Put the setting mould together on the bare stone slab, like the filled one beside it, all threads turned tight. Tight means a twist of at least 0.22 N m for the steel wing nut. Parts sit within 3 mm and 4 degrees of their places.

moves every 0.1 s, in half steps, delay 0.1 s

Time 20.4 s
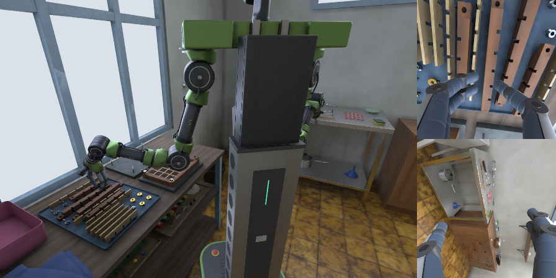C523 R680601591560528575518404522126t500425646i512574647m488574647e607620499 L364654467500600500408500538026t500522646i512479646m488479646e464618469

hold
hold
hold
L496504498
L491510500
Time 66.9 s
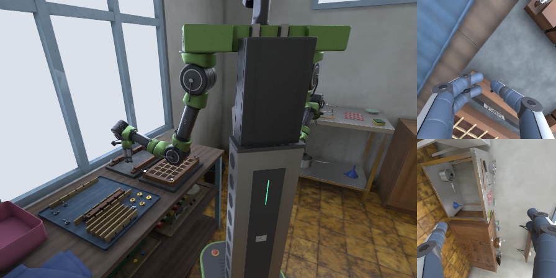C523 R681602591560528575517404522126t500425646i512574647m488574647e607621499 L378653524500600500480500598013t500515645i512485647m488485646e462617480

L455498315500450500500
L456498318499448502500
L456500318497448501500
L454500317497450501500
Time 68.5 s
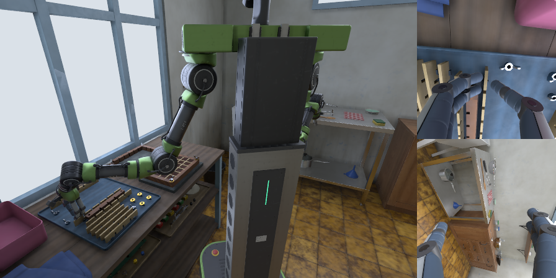C523 R680602591560528575517404522126t500425646i512574647m488574647e607621499 L355663428500600500410500543013t500516645i512485647m488485647e450612455

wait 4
L500500500
hold
L500500500
hold
hold
L502506501
L503514499
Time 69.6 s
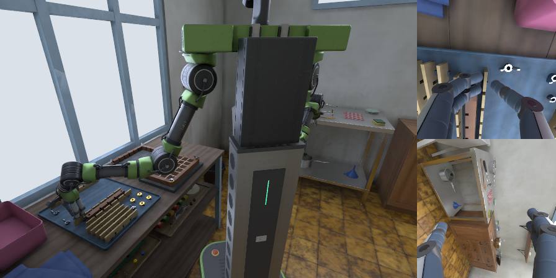C523 R680602591560528575517404522126t500425646i512574647m488574647e607621499 L355663429499600500410499543013t500516645i512485647m488485647e450612455

L504522500
L503526499
L503530499
L500530500
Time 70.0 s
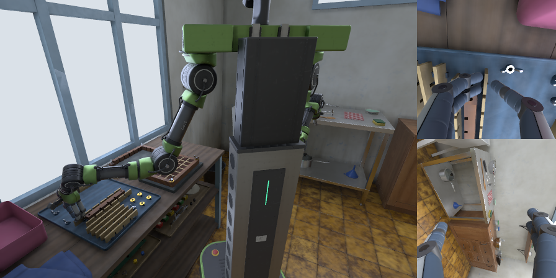C523 R681602591560528575517404522126t500425646i512574647m488574647e607621499 L355667429499600500410500543013t500516645i512485647m488485647e451612455

L500524500500500500500
L500516500
hold
hold
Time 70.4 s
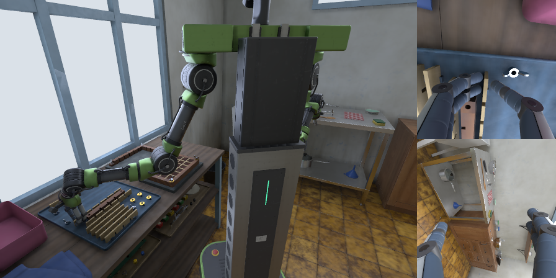C523 R680602591560528575517404522126t500425646i512574647m488574647e607621499 L355671429500600500410500543013t500516645i512485647m488485647e450612455

hold
Lt500496500i500504500m500504500
Lt500495500i500505500m500505500
Li500505500m500505500
Lt500495500i500505500m500505500
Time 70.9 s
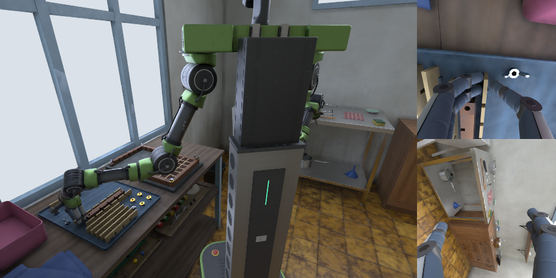C523 R680602591560528575517404522126t500425646i512574647m488574647e607621499 L355671429500600500410500543007t500512645i512488647m488488647e450612455

Lt500495500i500505500m500505500
Lt500498499i500502499m500502499
Lt500495497i500505497m500505497
Lt500491495i500508496m500508496
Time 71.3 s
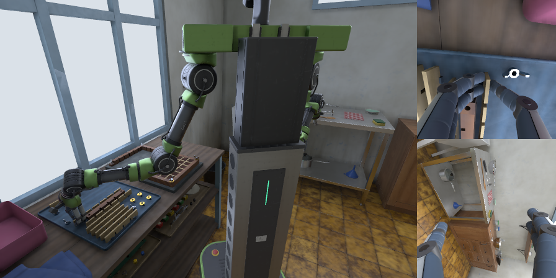C523 R681602591560528575517404522126t500425646i512574647m488574647e607621499 L355671429500600500410500543003t500510646i512490647m488490647e451612455

Lt500490495
L501494498i500509497m500508497
L501488498
L501484498
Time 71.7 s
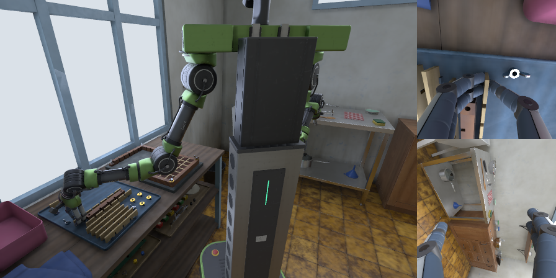C523 R680602591560528575517404522126t500425646i512574647m488574647e607621499 L355671429500600500410500543001t500509644i512490647m488490646e451612455

L500484500i500509496m500509496
L502488501
L502492501
hold
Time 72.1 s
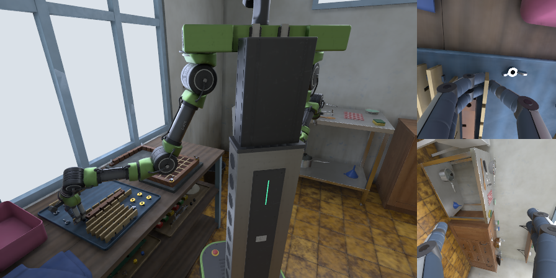C523 R681602591560528575517404522126t500425646i512574647m488574647e607621499 L355668429499600500410500543001t500509644i512491646m488490646e451612455

hold
L500492500
L496484503
L485476517501500498500
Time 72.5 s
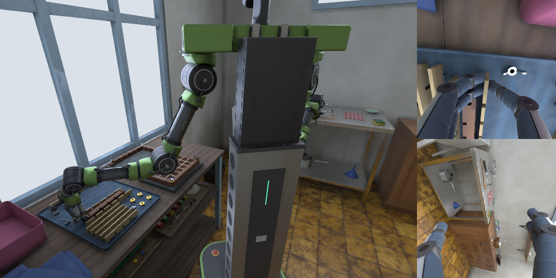C523 R680602591560528575517404522126t500425646i512574647m488574647e607621499 L355668429500600500410500543001t500509644i512491646m488490646e451612455

L470476534504498497500
L455484551504498495500
L447496558504498495500
L453508550504498495500
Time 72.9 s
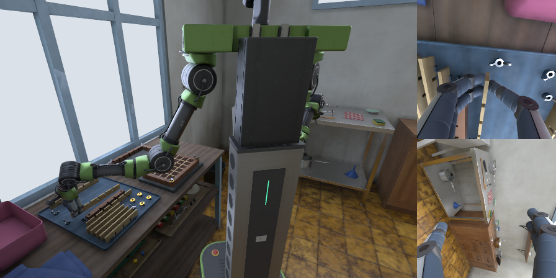C523 R681602591560528575517404522126t500425646i512574647m488574647e607621499 L348665436502600502409501542001t500509644i512491646m488490646e445609456

L469516536
L484516519
L494512508
L499506502
